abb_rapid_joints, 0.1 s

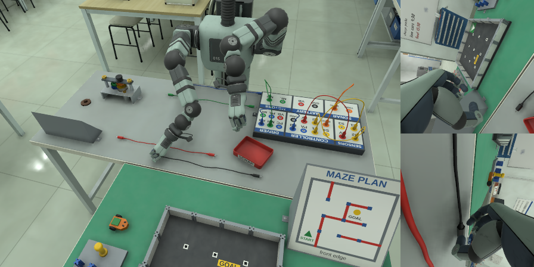R joints 102 -7 35 60 67 14 -33, 640 -194 9, 0 -70 -71, 100 0 0, 14, tips 15 21 90, 14 58 91, 6 36 62, -8 34 55. L joints 137 6 44 70 64 -16 -39, 627 172 260, 0 35 -94, -100 1 0, 14, tips 15 -21 90, 14 -58 91, 5 -36 62, -8 -34 55. Torso joints 645. Base. Camera 1284 257 925, -65 -23 -73, -28 96 -5
T_ROB_R: MoveAbsJ [102.3,-7.2,34.8,60.2,67.2,13.7,-33.1], vmax, fine, tool0;
T_ROB_R: g_MoveTo 14.0;
T_ROB_R: Set_thumb [14.5,20.8,90.2];
T_ROB_R: Set_index [14.1,58.4,91.4];
T_ROB_R: Set_middle [5.6,36.5,61.8];
T_ROB_R: Set_ring [-8.4,33.9,55.1];
T_ROB_L: MoveAbsJ [137.3,5.9,44.2,69.7,64.2,-15.6,-39.3], vmax, fine, tool0;
T_ROB_L: g_MoveTo 14.2;
T_ROB_L: Set_thumb [14.6,-20.6,90.2];
T_ROB_L: Set_index [14.3,-58.4,91.3];
T_ROB_L: Set_middle [5.3,-36.5,62.3];
T_ROB_L: Set_ring [-8.5,-34.0,55.1];
Set_torso [645.4];
Set_base [0.0,0.0,0.0];

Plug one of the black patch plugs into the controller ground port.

T_ROB_R: MoveAbsJ [101.0,-7.6,34.4,59.3,66.7,14.1,-32.8], vmax, fine, tool0;
T_ROB_R: g_MoveTo 14.1;
T_ROB_R: Set_thumb [14.7,20.6,90.3];
T_ROB_R: Set_index [14.1,58.8,91.1];
T_ROB_R: Set_middle [5.6,36.3,61.1];
T_ROB_R: Set_ring [-8.4,34.0,54.4];
T_ROB_L: MoveAbsJ [137.4,5.9,44.2,69.8,64.2,-15.6,-39.3], vmax, fine, tool0;
T_ROB_L: g_MoveTo 14.6;
T_ROB_L: Set_thumb [15.1,-19.9,90.5];
T_ROB_L: Set_index [13.8,-58.9,91.2];
T_ROB_L: Set_middle [5.3,-36.5,62.4];
T_ROB_L: Set_ring [-8.4,-34.0,55.2];
